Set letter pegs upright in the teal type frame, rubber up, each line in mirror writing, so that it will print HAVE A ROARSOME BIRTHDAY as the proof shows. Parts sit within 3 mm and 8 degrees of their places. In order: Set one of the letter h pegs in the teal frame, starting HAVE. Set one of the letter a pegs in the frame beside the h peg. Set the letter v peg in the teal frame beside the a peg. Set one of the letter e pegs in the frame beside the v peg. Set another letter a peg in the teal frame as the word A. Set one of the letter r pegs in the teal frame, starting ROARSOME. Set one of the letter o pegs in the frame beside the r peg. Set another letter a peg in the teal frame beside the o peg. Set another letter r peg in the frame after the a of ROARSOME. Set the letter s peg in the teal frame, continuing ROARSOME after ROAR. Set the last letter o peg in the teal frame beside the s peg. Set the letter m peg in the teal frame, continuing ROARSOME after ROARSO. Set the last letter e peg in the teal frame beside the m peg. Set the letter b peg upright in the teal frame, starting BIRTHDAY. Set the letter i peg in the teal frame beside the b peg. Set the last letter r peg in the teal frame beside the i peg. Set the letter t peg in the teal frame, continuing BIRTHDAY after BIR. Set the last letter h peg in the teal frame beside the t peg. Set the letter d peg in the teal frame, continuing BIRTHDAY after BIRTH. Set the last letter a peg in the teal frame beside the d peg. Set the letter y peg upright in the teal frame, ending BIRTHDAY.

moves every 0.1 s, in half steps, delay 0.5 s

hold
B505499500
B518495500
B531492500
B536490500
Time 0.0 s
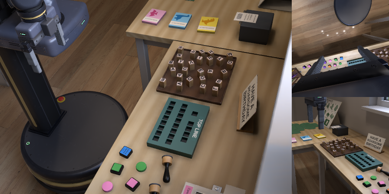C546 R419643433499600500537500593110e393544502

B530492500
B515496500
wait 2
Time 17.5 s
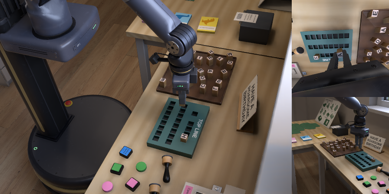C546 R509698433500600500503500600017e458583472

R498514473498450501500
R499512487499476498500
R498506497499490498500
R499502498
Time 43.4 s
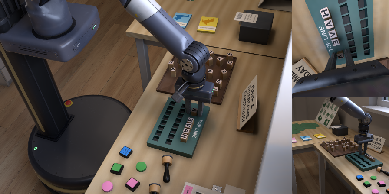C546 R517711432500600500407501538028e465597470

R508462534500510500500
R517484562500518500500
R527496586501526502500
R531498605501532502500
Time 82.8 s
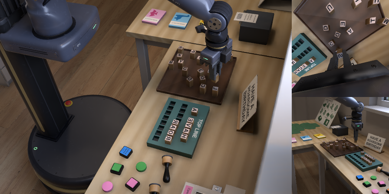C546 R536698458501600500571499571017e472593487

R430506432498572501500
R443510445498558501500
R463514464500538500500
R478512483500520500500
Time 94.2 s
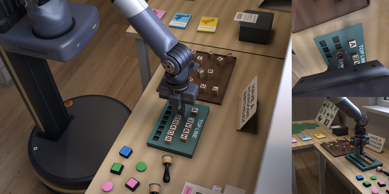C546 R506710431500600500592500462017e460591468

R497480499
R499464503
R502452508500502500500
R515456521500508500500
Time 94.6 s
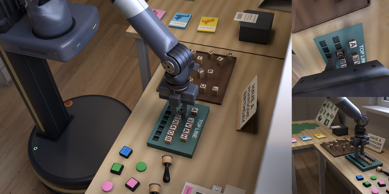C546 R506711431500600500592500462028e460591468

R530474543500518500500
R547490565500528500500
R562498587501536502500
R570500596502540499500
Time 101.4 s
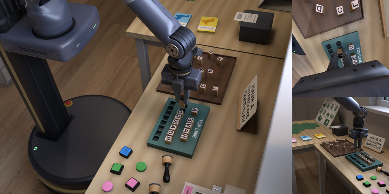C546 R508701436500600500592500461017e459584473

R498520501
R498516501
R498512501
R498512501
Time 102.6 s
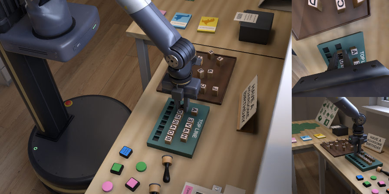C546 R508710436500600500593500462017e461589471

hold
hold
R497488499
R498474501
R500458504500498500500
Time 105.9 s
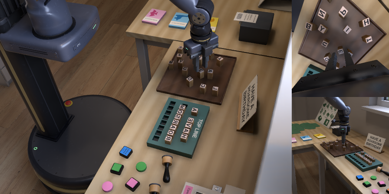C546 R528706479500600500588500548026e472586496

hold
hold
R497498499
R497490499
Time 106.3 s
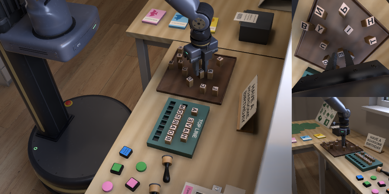C546 R528710479500600500588500548026e473589495

R497476499
R497452499500498500500
R497434495500492500500
R491442484500472500500
R485464470500450500500
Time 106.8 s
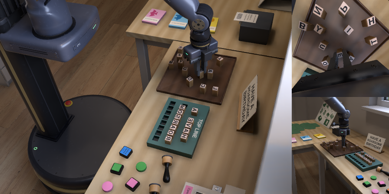C546 R528711479500600500587500548017e473589496

R477484453498424501500
R472494440498402501500
R469500435500392500500
R468500433500388500500
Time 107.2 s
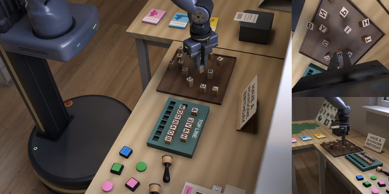C546 R528702479501600500586500551017e470583496

R466498434497386499500
R467498436497386499500
R469498435497386499500
R469500435498388501500
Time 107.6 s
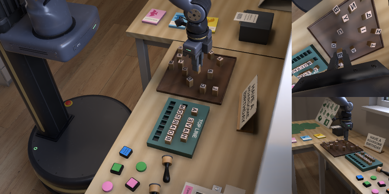C546 R523697469500600500548500588017e466580492

R471506443498402501500
R478510455500422500500
R486512471499450498500
R492512486499474498500
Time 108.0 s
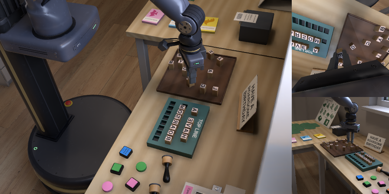C546 R517698455500600500467500594017e463580484

R495508496
hold
R498498501500500500500
hold
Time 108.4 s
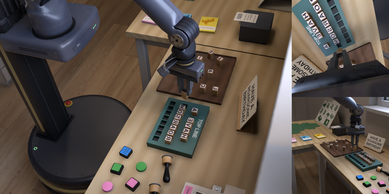C546 R511699443500600500413500549017e460582477

hold
R498506501
R499516503
R498522504
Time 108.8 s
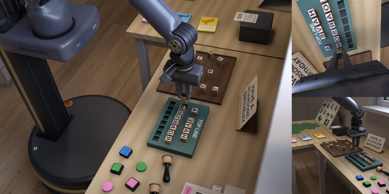C546 R510701441500600500408500539017e460583475

R497524502
R498520501
R500514500
R498512501
R497514499
R497512499
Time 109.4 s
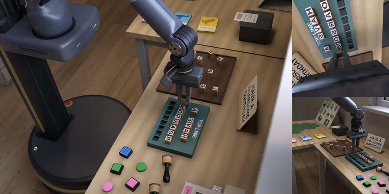C546 R510704441500600500408500539017e461585475

R498508501
R498504501
hold
hold
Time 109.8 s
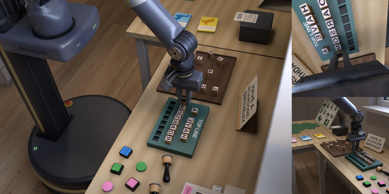C546 R510708441500600500408500539017e462587474

R498498501
hold
hold
hold
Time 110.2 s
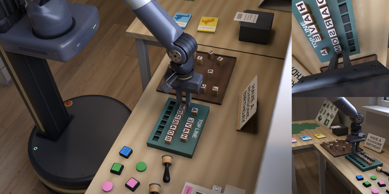C546 R510710441500600500408500539017e463589474

R498498501500500500511
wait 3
R497494499
R497486499
R498472501
R499456505500504500500
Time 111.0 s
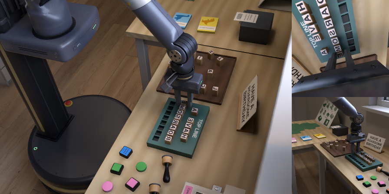C546 R510710442500600500408500539028e463589474

R495454519500514500500
R490470543500532500500
R489488569500552500500
R485496594500572500500
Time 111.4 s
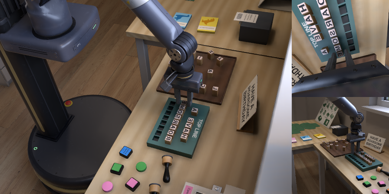C546 R510708441500600500408500539028e462588474

R482498608502584499500
R480500616503590501500
R480500616503590501500
R480500613502588499500
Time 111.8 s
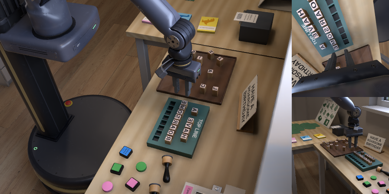C546 R509701448500600500416500554028e460581478

R482502603502580499500
R486510582503566501500
R489516557501546502500
R494518529501524502500
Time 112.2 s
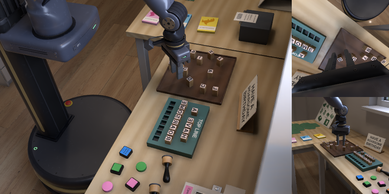C546 R506701471500600500463500593028e460574489

R495516512502510499500
R498510501
hold
R499498498500500500500
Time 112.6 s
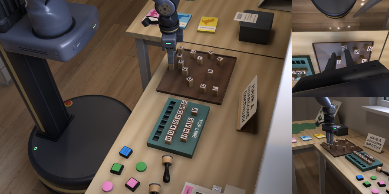C546 R502702491500600500516500599028e461570501

hold
hold
R498506501
R498514501
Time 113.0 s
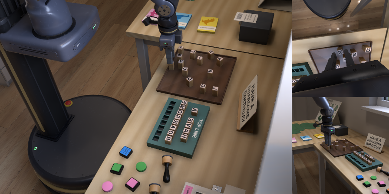C546 R502705494500600500524500597028e463572503

R497520499
R499522498
R499518498
R497512499500500500472
R497506499
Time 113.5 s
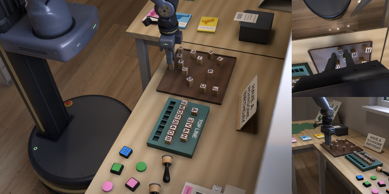C546 R502706494500600500524500597028e464572503

R498502501
hold
R498498501
R497490499
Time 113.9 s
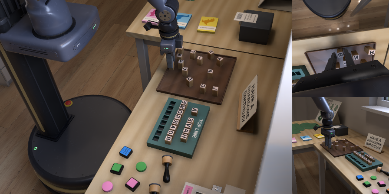C546 R502711494500600500524500597026e466575503

R497476499
R498452497500498500500
R497434490500496500500
R492442470500486500500
R488464444500474500500
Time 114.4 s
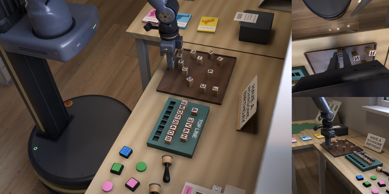C546 R502711494500600500524500597017e467576503

R482484413500460500500
R479494392500448500500
R475500378498442501500
R474500376497440499500
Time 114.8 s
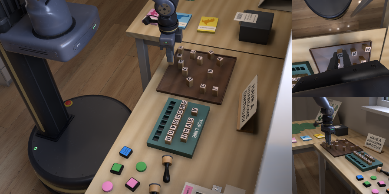C546 R502702493500600500522500598017e461570503

R475500373497438499500
R474500376498440501500
R476498375498440501500
R475498373499438498500
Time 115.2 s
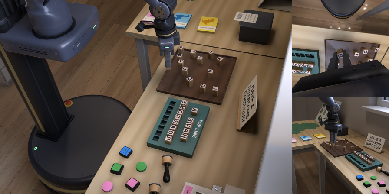C546 R499697476500600501494499600017e456567494

R475500378499440498500
R475500382497442499500
R479504396497448499500
R482510418497458499500
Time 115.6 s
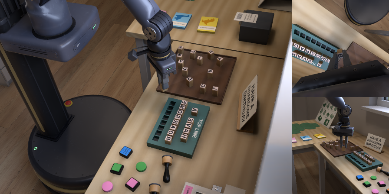C546 R493698449500600500451500587017e452571479

R489512449498474501500
R494512474498486501500
hold
hold
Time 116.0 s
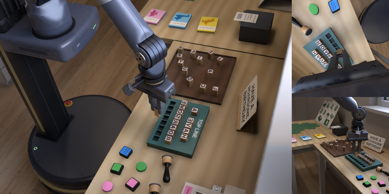C546 R488698423500600501418500558017e447578465

hold
R498500501
hold
R498508501
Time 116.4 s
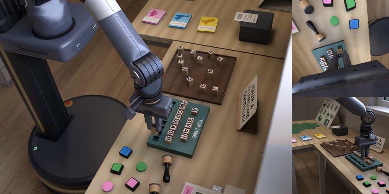C546 R486700410500600500408500538017e446585458

R498516501
R498522501
R498524501
R498522501
R498516501
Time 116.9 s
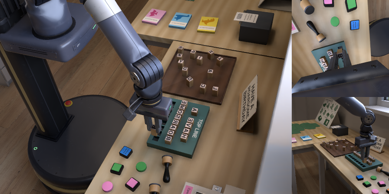C546 R485701410500600500408500538017e446585458

R500512500
R497512499
R497512499
R497510499
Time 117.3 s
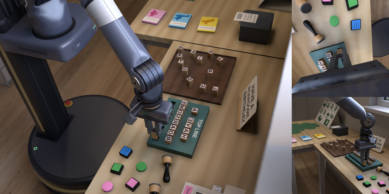C546 R485705410500600500408500538017e447588457

hold
hold
hold
R498498501500500500511
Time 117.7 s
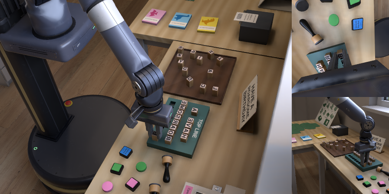C546 R486709410500600500408500538017e448590456

hold
hold
hold
R498492501
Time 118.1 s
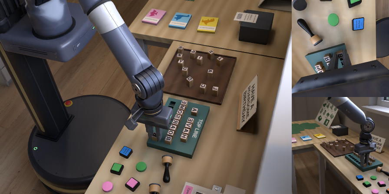C546 R485710410500600500408500538017e448591456

R498482501
R499468503
R502454508500502500500
R511456523500512500500
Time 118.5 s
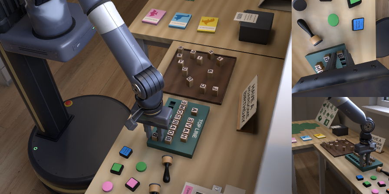C546 R485710410500600500408500538028e448591455

R521474548500526500500
R533490573500540500500
R546498596500552500500
R552498609502558499500
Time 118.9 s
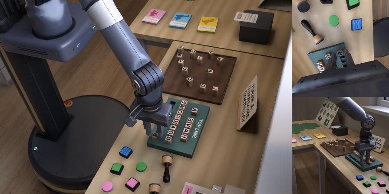C546 R485706410500600500408500538028e447589456

R553498615502562499500
R554498617502564499500
R555500614500564500500
R555498614500564500500
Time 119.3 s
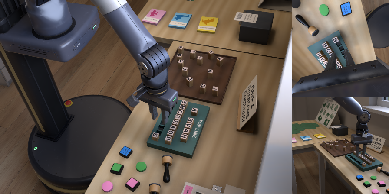C546 R491701421500600500419500558028e449582463

R555498614502564499500
R552500613502562499500
R553500615503564501500
R554498612503562501500
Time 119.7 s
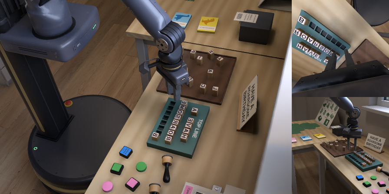C546 R503701446500600500453500588028e456578476

R554498608502560499500
R545504597502554499500
R534512575502544499500
R522516550502530499500
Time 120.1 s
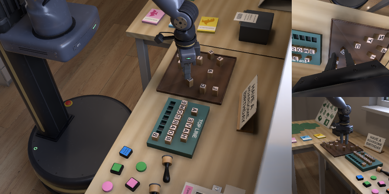C546 R516701471500600499498501600028e464578490

R510516522
R502514508502504499500
hold
hold
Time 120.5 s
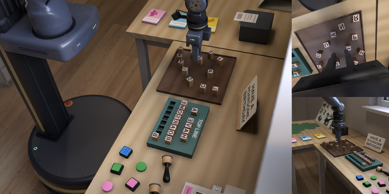C546 R527702492499600500539501592028e470580503

R496498498499500498500
hold
hold
hold
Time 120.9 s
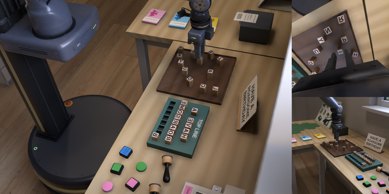C546 R529705497500600500548500588028e473584507

R499506498
R499512498
R497520499
R498522501
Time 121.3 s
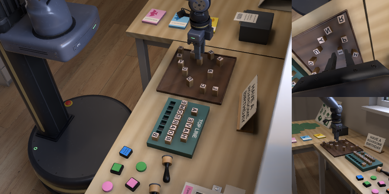C546 R529705497500600500548500588028e473584507

R498520501
R497512499500500500472
R497506499
hold
hold
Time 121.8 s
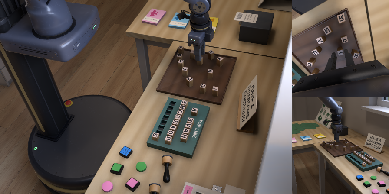C546 R529708497500600500548500588028e474585506

hold
hold
R497496499
R497488499
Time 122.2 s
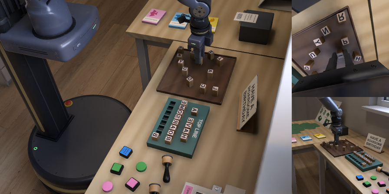C546 R529711497500600500548500588019e475588506

R497474499
R496452498500502500500
R494434490500504500500
R485444470500514500500
R471464445500528500500
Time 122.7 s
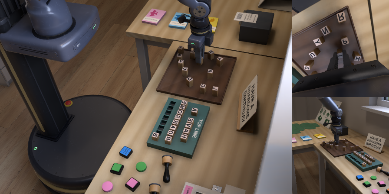C546 R529711497500600500548500588017e475588506

R455484415500542500500
R446492392500554500500
R439498380500560500500
R437498377500562500500
